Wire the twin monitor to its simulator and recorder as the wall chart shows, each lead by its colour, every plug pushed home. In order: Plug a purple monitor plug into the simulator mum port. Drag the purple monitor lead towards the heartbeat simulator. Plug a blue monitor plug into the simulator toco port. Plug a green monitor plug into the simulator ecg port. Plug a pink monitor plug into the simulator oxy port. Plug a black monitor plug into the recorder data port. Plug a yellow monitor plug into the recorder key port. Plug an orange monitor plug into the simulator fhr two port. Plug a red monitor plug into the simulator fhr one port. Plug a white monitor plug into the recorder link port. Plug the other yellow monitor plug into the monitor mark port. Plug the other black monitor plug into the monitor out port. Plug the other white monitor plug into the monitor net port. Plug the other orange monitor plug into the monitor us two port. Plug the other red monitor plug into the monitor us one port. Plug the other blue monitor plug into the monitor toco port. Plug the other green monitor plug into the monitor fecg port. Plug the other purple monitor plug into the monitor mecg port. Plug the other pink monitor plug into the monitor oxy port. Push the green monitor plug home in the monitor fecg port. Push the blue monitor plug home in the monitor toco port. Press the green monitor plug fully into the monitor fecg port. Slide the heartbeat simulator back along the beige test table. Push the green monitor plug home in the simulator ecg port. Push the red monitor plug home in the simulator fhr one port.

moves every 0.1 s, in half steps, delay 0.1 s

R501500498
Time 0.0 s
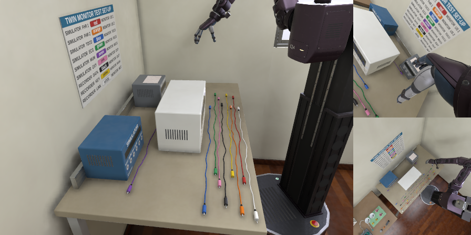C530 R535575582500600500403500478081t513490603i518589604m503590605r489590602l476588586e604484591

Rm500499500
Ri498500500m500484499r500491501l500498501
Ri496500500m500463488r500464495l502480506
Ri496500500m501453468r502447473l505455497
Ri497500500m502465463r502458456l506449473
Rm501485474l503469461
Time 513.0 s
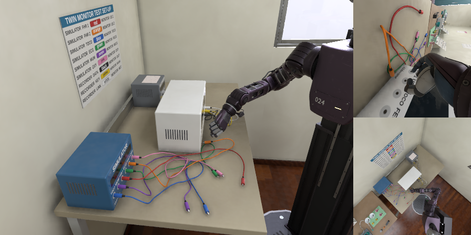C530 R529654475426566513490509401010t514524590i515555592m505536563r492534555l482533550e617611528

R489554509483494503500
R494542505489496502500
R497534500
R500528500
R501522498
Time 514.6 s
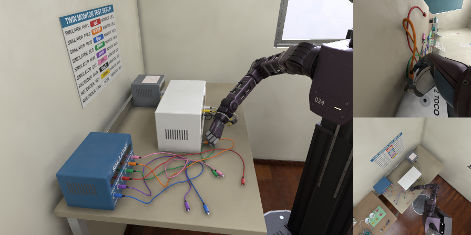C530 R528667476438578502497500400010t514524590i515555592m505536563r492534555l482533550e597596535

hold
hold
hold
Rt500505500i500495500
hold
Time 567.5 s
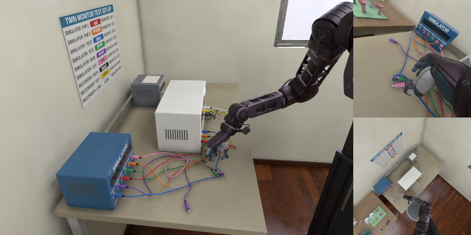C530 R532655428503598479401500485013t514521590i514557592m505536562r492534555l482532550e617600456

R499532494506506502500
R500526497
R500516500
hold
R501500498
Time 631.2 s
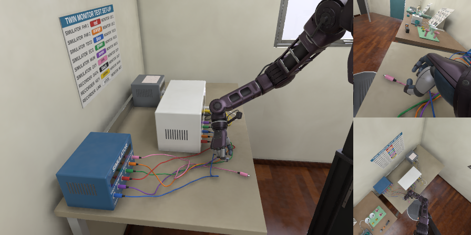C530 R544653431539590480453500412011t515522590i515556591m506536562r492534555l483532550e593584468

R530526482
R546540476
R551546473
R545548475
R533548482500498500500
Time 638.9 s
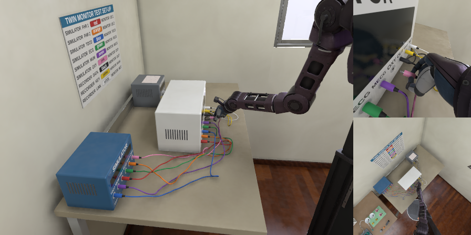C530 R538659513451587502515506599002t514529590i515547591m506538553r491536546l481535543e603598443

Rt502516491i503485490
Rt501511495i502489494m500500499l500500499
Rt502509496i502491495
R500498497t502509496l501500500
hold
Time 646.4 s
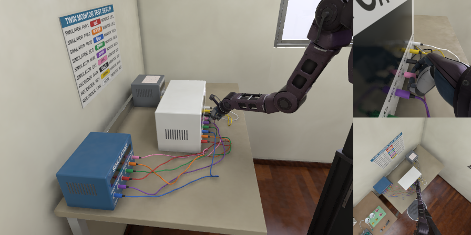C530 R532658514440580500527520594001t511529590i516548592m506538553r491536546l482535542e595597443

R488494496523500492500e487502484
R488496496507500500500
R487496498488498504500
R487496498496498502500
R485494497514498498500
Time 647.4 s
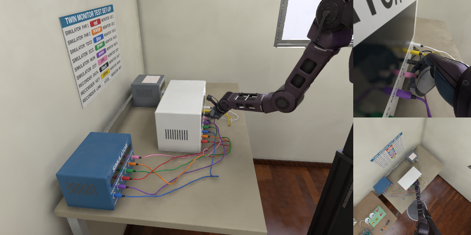C530 R531658514444583505528513595001t511530590i516548592m506538553r491537546l482535542e593597442

R485496497499498502500
R491496496
R494498498
R497500498
R500500497
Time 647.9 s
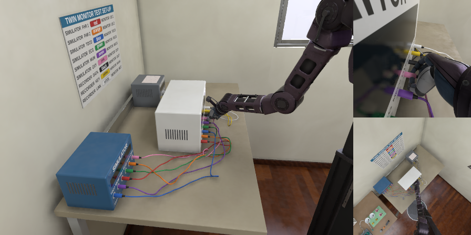C530 R531658514444583506528512595001t511529590i516547592m506538553r491536546l482535542e593597442

R500500497500500500500
hold
hold
Rr500500501
R496498495t505516491i503485490m500499502r500499502l500500501
Rt503505497i500497496m500500505r500499503l501498504
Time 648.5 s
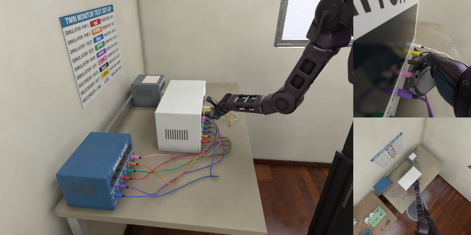C530 R531658514444583506528512595001t512529590i516548592m506538553r491536547l482535543e593597442

R498496496t503497500i499505499m500498507r500498507l501497505
R498488496t503496500i500506499m500500505r500499505l501498505
R502476497t503495500l500500504
R522466493t501497500i500503500m500500503r500500503
R543460491t500499500i500500501r500500502l500500501
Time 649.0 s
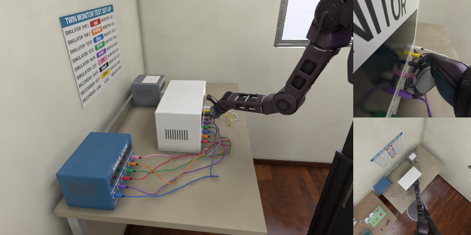C530 R532654513444583506528512595009t515525590i515554591m506537560r491534554l482533549e596598441

R554462489
R551472490r500499501
R533486492
R512496496
Rt500501500
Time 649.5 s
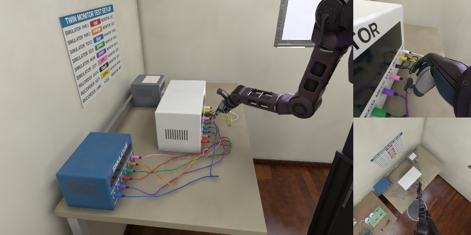C530 R542648512444583506528512595008t515525590i515554592m506537562r492533556l482533550e607600438

hold
R498498496
R497498483498498499500e507500500
R494500467495494497500
R491502447492490494500
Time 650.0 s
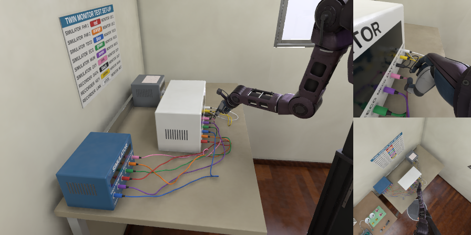C530 R541648509445583504526513596007t515525590i515554592m506537562r492533556l482533550e608600437

R487502435490488493500
R486502424490488493500
R483502420487486494500
R484502425487488494500
R486502436490488493500
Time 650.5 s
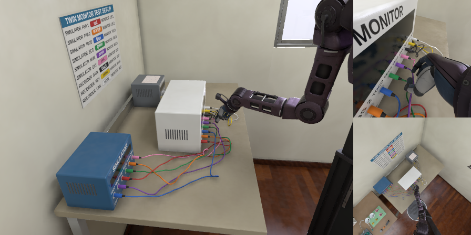C530 R538649490450586490517521596007t515525590i515554592m506537562r492533556l482533550e610601430

R491502450492492494500
R494502464495494497500
R497500480
R499500492498498499500
hold
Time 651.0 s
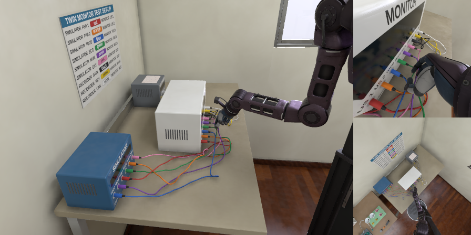C530 R537650482454587485513524596007t515525590i515554592m506537562r492533556l482533550e610601426

hold
R486504500505500503500t499499500i499501499
R472510502508500506500
R458516504510502510500i500501500
R457520506510502510500
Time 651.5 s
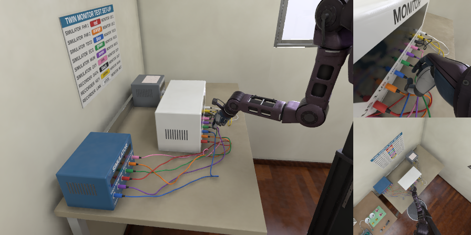C530 R532652483450586488512521597009t514525590i515554591m506537562r492533556l482533550e606602426

R469522502508500506500
R483524500505500503500
R496524499
R500522497
R502514497
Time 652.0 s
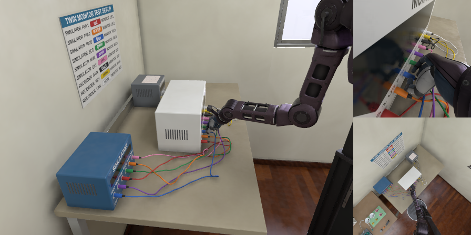C530 R527657484447585492512517598008t514525590i515553591m506537562r492533556l482533550e602601426

R501508498
hold
Ri499501501
Rt501505501i500496501
Rt500505500
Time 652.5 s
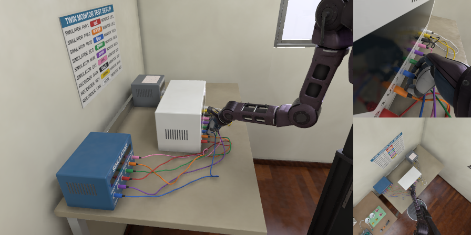C530 R527658484447585492512517598007t514525590i515552592m506537562r492533556l482533550e601602426

Rt500504500i500495500
Rt500501498i500497498
Rt501509495i502490494m500500498r500500498l500501499
Rt502516490i504484488m500500497l501500498
Rt502520489i504481487r500500497l501500498
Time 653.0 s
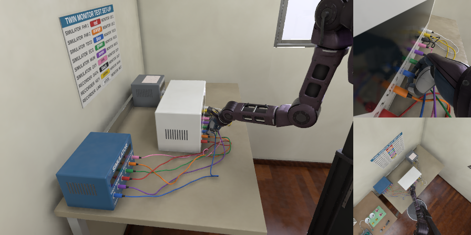C530 R527659484448585492512517598002t515528589i515548591m506537560r492533554l482533549e602602426

Rm500500497l501500498
Rt502515492i503485491r500500498l501500498
Rt502515492i503484490m500500497r500500498l500500498
Rt502517490i504482488r500500498l500500498
Rt502513493i503485491m500500497r500500498l500500498
R497498498t501509496i502490495r500500498
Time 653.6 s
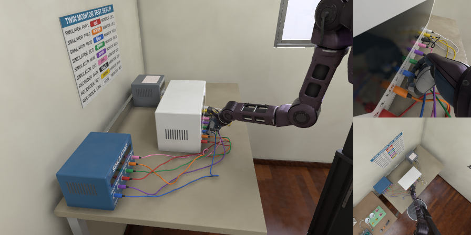C530 R527658484447585492512517598001t515529590i515548592m506537556r492533550l482533545e602602426

R494496498m500500498r500501498l500501498
R490496497m500500498r500501498
R485494497503500500500t501511495i500487492m500501498
R483496496516500499500t501513493i500485490r500501499l500501499e491500491
R486496495524500497500t503515492i501483488e490500483
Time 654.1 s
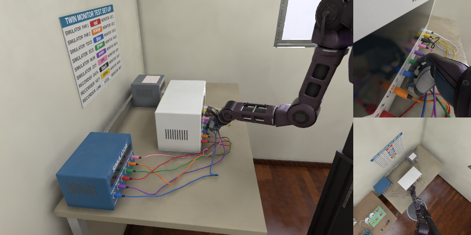C530 R527658484448586495513513598002t513529590i517549593m506538553r492534548l482534543e600602425

R487498494507498500500t504516491i502482487
R488498496486498502500t505518489i504480485r500501499
R490498497496500502500t505519489
R490496497514500500500
R488496496504500501500r499501500
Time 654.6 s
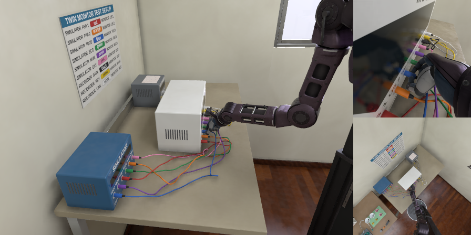C530 R526658484449586499513509599001t514529589i515549592m506538552r492535547l482535542e600602424

R487496498486498502500
R487496498497498500500
R487496498516498499500
R485496497
R485496497500500503500
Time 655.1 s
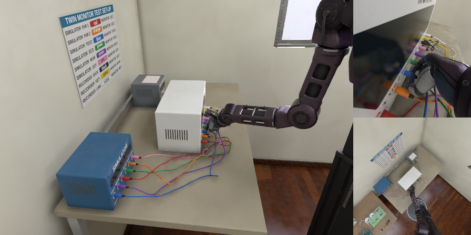C530 R526658484450586501513507599001t514530589i515549592m506538552r491536547l482535542e600602423

R488498499495500504500
R493498500
R496500499500498500500
R498500499
R498500499
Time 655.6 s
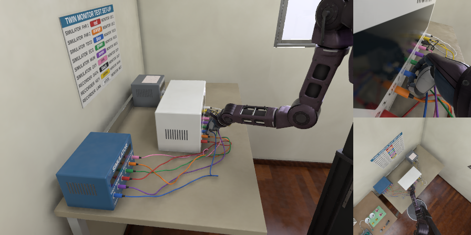C530 R527658484449586498512509599001t514529590i515548592m506538552r491536547l482535542e600602424

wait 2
R498500499t502510495i502489494
Rt499500500i500499500
Rt500498500i500502500
R500498497t500496500i500504500
R500490497
R502478497
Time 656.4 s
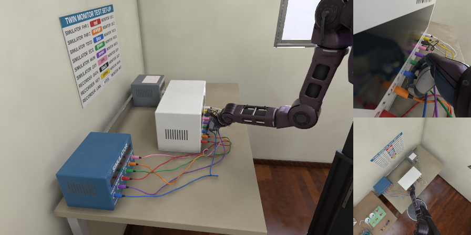C530 R527657484449586498512510599007t514526590i515552592m506538552r491536547l482535542e601602424

R521466495i499502499m500500502r500499501l500500501
R543460491t500501500m500499505r500500503l500499503e554500499
R556462491t500501501r500500504l500498505e570498508
R553472491m499500505r501497504l500499503e568494514
R532484493m499500505r500498503e541496512
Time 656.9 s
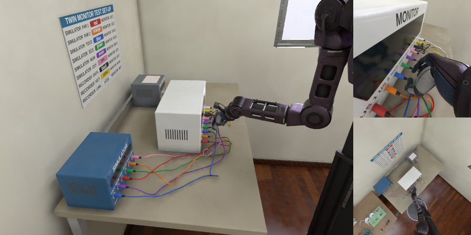C530 R537649483449586498512509599007t514526590i515554591m506537558r491535551l481533547e614601424

Rr500499503l501500501e517498507
Rm500500502r500501503
Rt500499500i500499500m500500502r500500502l500500501
Rr500500502l500500501
Rr500500501l500500501
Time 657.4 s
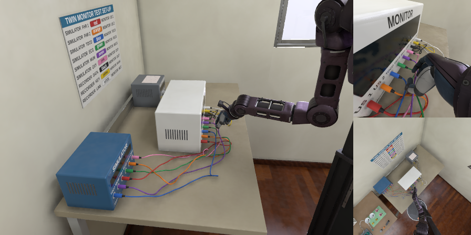C530 R538648482449586498512509599008t514525591i515554591m505536562r492534555l482533548e616601425

R498504506501500498500t500502499i500498499l501500502
R491510520502502497500t501505498i501496498m500500498r500500498l501500500
R483516534505504496500t500501500i500499500m501500500r500500499l500500501
R480520545507504493500t500499501i500501501m500500501r500500501
R482524543507502493500m500500501r500500501
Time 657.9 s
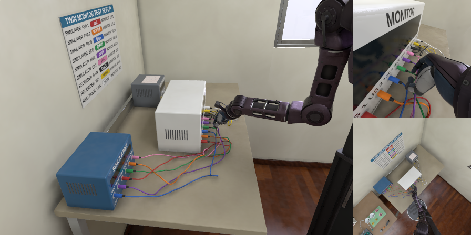C530 R535652489451587502514506599005t514527590i515552591m506536562r492534555l482533549e610601429

R486526530
R492528514502502497500
R498526503
R500518500
R501508498
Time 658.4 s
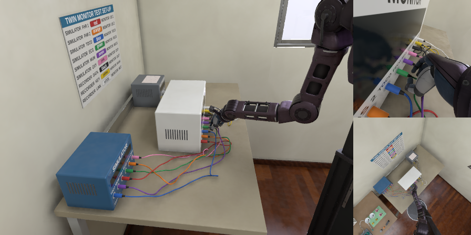C530 R533658494454588504515504599006t514526591i515553592m505536562r492534556l482533550e605601432

hold
hold
Rt500506500i500495500
hold
Ri500495500
Rt500503500i500495500
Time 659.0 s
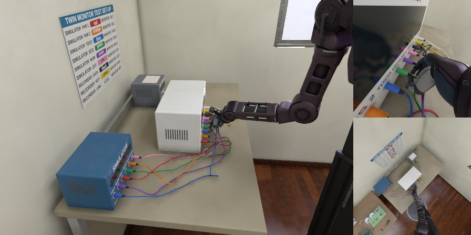C530 R533659494454588504515504599000t514531591i515549592m505536562r492534556l482533550e605601432

Rt500497500i500495500
Ri501495499
Rt501502498i501497498
Rt501508496i501494496m500500498r500500498l501500498
Rt502512494i502492494m500500497
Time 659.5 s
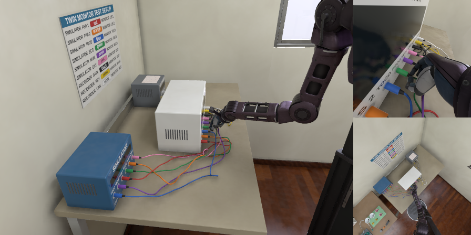C530 R533659494454588504515504599000t515530590i516544591m505536562r492534555l482533549e605601432

Rr500500497
Rm500500497l500500498
R497498498r500500498
R495498497499500502500t501508497i501494497m500500497r500500498l500500498
R494498498493500503500t501505498i501497498r500500498l501501498
R491498499489500502500t501506497i501495497m500500497r500500498
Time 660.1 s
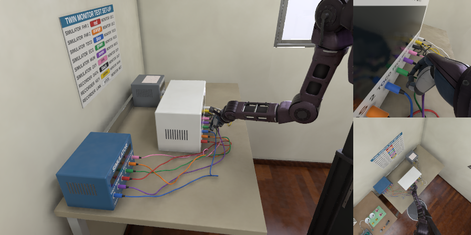C530 R533659494453588502516506599000t514531590i516545591m505536556r492534551l482533546e604601432

R490498500503500500500t501507497i501494497r500500498l500500498
R488498499517500497500t501508496i501493496m500500498r500500498l500500498
R488498496506498499500t502509496i502492496m500501498r500501498
R487498498488498504500t503510495i502491495l500501499
R487498501490500503500i501490494
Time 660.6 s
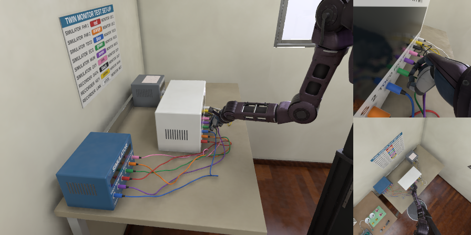C530 R533659494453588502515506599000t513532590i518546592m505537553r492534548l482534543e604601433

R486498500506500499500r499501499
R491500496l500501500
R493498495504498501500
R496498495502498501500
R498498496
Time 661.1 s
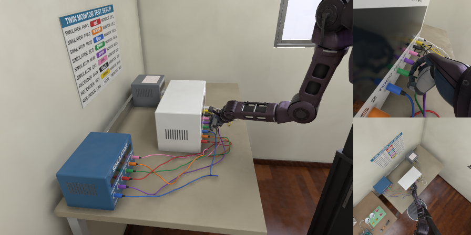C530 R532658494453588504516504599000t513532590i518546592m505537553r491535547l482535543e603601432

R498498496
hold
hold
R499498494t503509496i500490494r500501500
Rt502503498i499495496m500499504r500500501l500500502
Rt502497500i499503499m500501506r500499504l501497504
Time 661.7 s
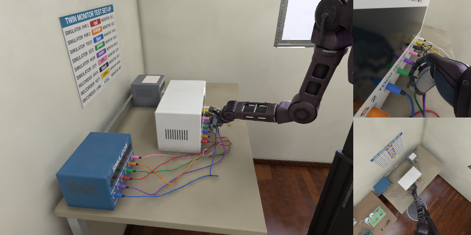C530 R533658494453588504515504599000t513532590i516546592m505537553r491536547l482535543e604601431

R500498497t502494501i499506500m500500508r500498507l501498506
R500488497t501494501i499507500m500500506
R504476498l500500503
R523466495t500499500i500501500r500500502e533500502
R543460491e551498497
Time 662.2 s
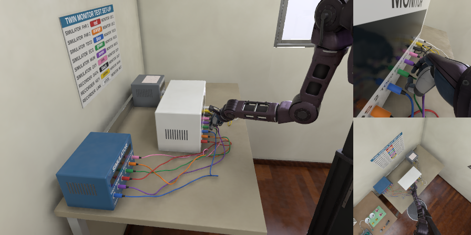C530 R533655493453588504515504599006t515526591i515553592m506537562r491534555l482533549e607601431

R554464489e559496493
R549472490
R532486493
hold
hold
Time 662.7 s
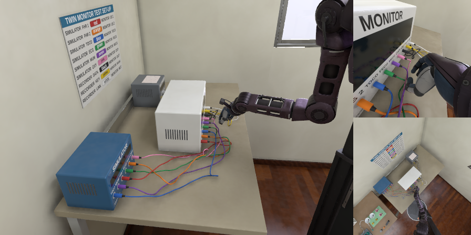C530 R544648492453588504515504599006t515526591i515552592m506537562r491534555l482533550e617600429

hold
hold
hold
R487506501t500499500i500501500
R470512504
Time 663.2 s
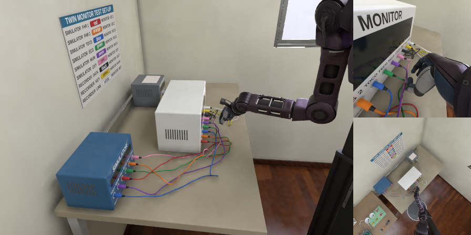C530 R543649492453588504515504599006t515526591i515552592m506537562r491534555l482533550e616600430

R457518506
R451522507
R462526505
R477528501502500501500
R491526499
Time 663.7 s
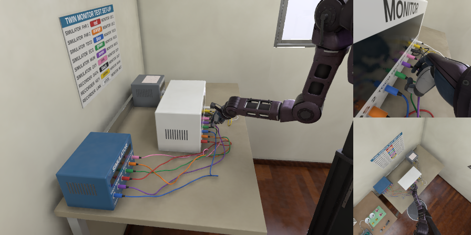C530 R533655494453588504515504599007t515526591i515553592m506537562r491534555l482533550e606601432

R498522499
R501512498
hold
hold
Rt500505500i500495500
hold
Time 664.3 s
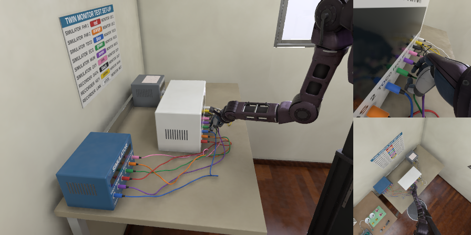C530 R533658494453588504515503599006t515527591i515552592m506537562r491534555l482533550e605601431

Ri500495500
Rt500502500i501495500
Rt500502500i501495500
Rt500498500i501495500
Rt500506497i501493496m500500499r500500499
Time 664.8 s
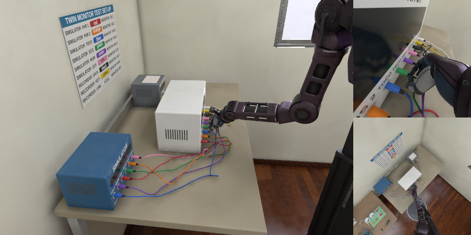C530 R533658494453588504515503599000t515530591i516545593m506537562r491534555l482533550e605601431

Rt502514492i503487491m500500497r500500497l500500498
Rt503520488i504483486
R497500498i504484487m500500497l501500498
R493500500t502517490i503485489m500500497r500500498l501501498
R490498500t502512493i503489492r500500498
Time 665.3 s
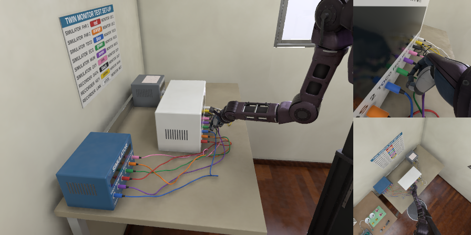C530 R533659494453588504515503599000t515531590i516544592m506537558r491534552l482533547e604601431

R487498501i503488492m500500497r500500498l500500498
R486498500494500501500t502514492i503487491r500500498l500500498
R484498501489500502500t502516490i503485489m500500498r500500498
R483498500504500501500t503518489i504484488m500500498r500501498l500500498
R483498500520498497500t504518488i504483487m500500498r500501498l500501498
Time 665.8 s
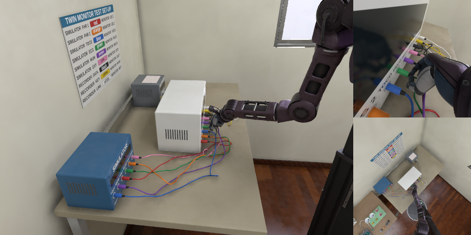C530 R533659494453588502516506599000t513531590i516544592m506537555r492534549l482534544e603601432

R481498499506498499500m500501498
R481498499485500504500r500501499
R480498501489500505500
R480498501504498501500
R480496498510498500500
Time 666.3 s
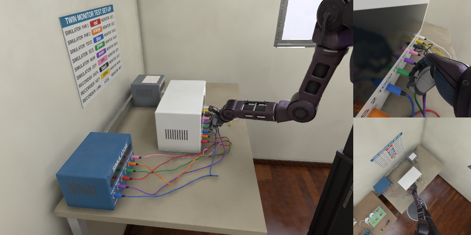C530 R532659494454589503516505599000t513532590i516544592m506538553r492535548l482535543e602601432

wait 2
Rt504518489r500501499
hold
R484498498
R490498497
R492498497
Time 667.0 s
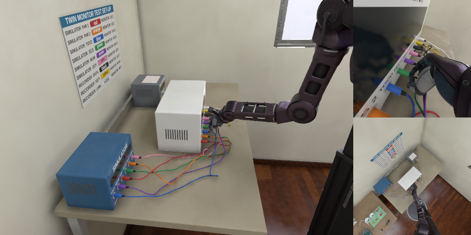C530 R532659494454588505515503599000t512532590i516545592m506538553r492536547l482535543e602601432

R496498495
hold
hold
hold
R495498494t504513492i503488491m500499502r500499501l500500501
